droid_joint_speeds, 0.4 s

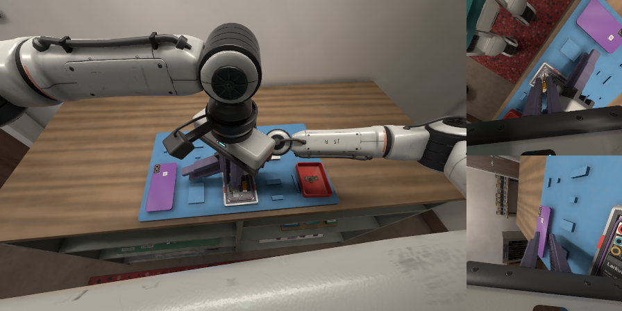R joints 66 38 -96 104 -63 19 -148, 408 79 54, 5 90 -44, -2 -44 -90, 20. L joints 93 8 -86 108 94 -93 -128, 328 -32 139, 0 0 -100, 74 68 0, 10. Torso joints 396. Base. Head -8 54. Camera 142 -10 495, 58 -8 -81, -13 -99 0

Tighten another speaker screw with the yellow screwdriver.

[-0.01, 0.00, 0.00, -0.01, 0.00, 0.00, -0.01, 0.84, 0.05, -0.01, -0.05, -0.01, 0.03, 0.06, 1.85, 1.00, 0.003, 0.000, 0.000, 0.000, 0.00, 0.00]
